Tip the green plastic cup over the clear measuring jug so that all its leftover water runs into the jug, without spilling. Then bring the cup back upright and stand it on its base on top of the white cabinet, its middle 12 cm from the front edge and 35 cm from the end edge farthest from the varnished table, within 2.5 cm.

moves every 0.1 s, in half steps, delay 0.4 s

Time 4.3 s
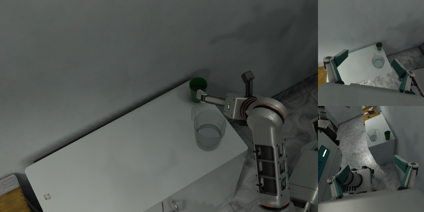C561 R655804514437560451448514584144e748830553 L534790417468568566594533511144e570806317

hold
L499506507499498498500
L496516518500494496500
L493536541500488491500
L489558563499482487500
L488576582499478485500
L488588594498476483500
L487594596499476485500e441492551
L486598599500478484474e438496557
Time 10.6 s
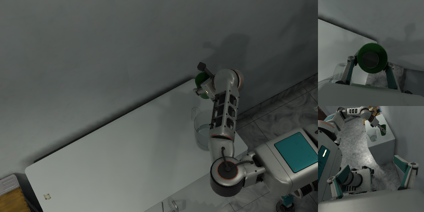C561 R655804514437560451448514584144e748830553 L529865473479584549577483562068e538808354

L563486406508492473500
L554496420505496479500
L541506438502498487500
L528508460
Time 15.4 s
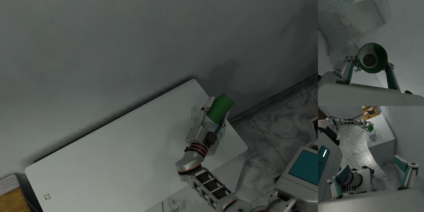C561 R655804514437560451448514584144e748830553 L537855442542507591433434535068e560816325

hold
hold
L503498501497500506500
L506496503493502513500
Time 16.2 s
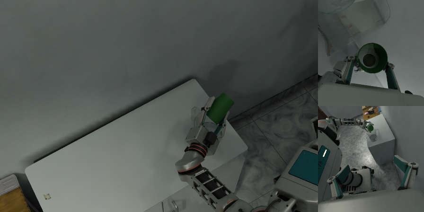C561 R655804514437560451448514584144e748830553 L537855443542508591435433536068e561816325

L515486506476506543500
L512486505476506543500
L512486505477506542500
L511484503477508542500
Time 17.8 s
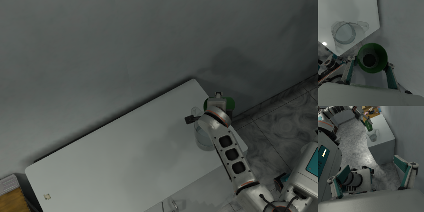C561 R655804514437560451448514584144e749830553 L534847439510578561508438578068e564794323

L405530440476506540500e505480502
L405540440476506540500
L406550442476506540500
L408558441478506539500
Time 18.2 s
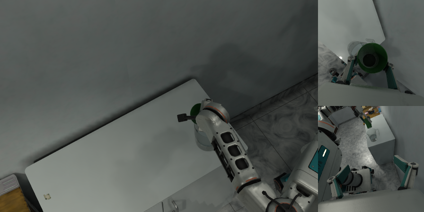C561 R655804514437560451448514584144e748830553 L520848430493586550524453585068e565790323

L409566443478504539500
L413572445480504538500
L417582448481504536500e486508508
L420592450483504532500e479518512
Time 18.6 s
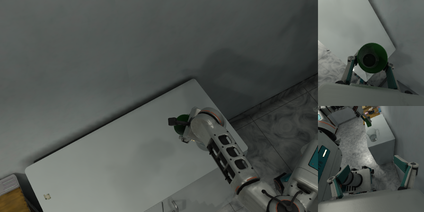C561 R655804514437560451448514584144e748830553 L504855420475589539536472589068e565787323

L430604456486504524500e472528515
L444610465489502517500
L465604478
L483588489
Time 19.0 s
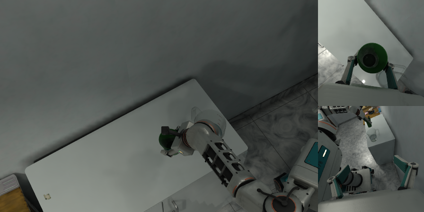C561 R655804514437560451448514584144e748830553 L490867411457585530543490590068e563788325

L495566496
L499548498
L500534500
L500522500
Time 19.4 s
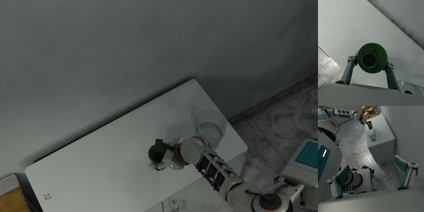C561 R655804514437560451448514584144e748830553 L481884405450583525545500589068e558793328

L502512499
hold
hold
hold
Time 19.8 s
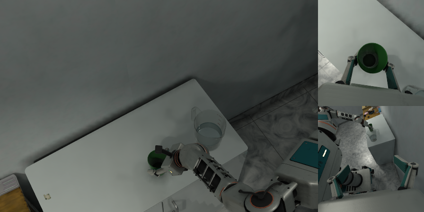C561 R655804514437560451448514584144e748830553 L480893405449582525545500589068e556795330

L500504500500500500525
hold
hold
hold
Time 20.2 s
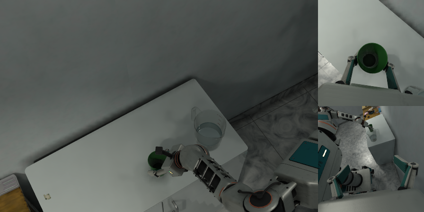C561 R655804514437560451448514584144e748830553 L480893405449582525544500590068e556795330

L501496502500500500525
L506488499
L514476492
L530452484
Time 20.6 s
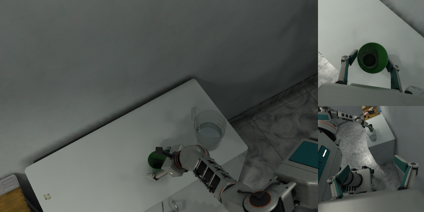C561 R655804514437560451448514584144e748830553 L480894405449582525544500590093e556795330

L542428477
L552406474
L558394473
L558390473e582442457
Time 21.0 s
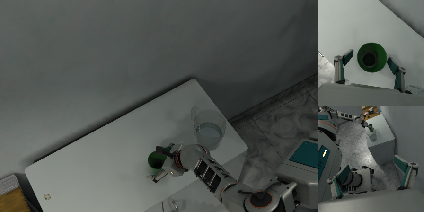C561 R655804514437560451448514584144e748830553 L482892404449582525544500590118e558793328

L555394475
L543412479
L531436485
L517466493
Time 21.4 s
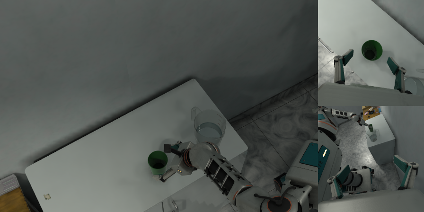C561 R655804514437560451448514584144e748830553 L490876400449582525544500590118e570784321

L505484497
hold
hold
hold
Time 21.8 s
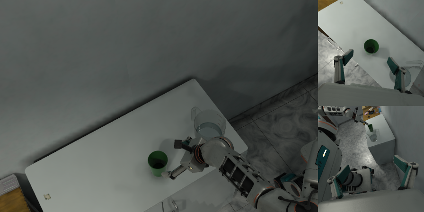C561 R655804514437560451448514584144e748830553 L497862397449582525544500590118e579778318

hold
hold
hold
hold
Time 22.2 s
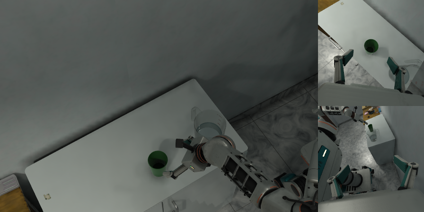C561 R655804514437560451448514584144e748830553 L498861396449582525544500590118e580777318

hold
hold
hold
hold
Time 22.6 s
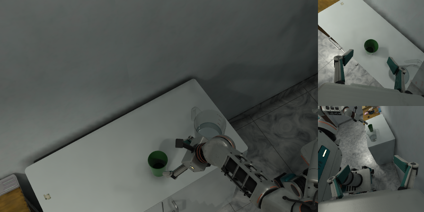C561 R655804514437560451448514584144e748830553 L498861396449582525544500590118e580777318

hold
hold
hold
hold
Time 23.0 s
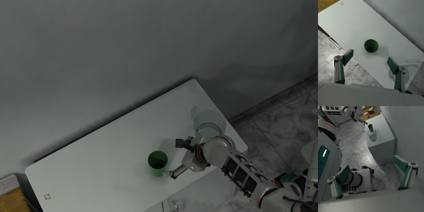C561 R655804514437560451448514584144e748830553 L498861396449582525544500590118e580777318

hold
hold
hold
hold
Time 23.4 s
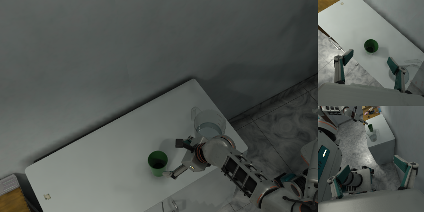C561 R655804514437560451448514584144e748830553 L498861396449582525544500590118e580777318

done
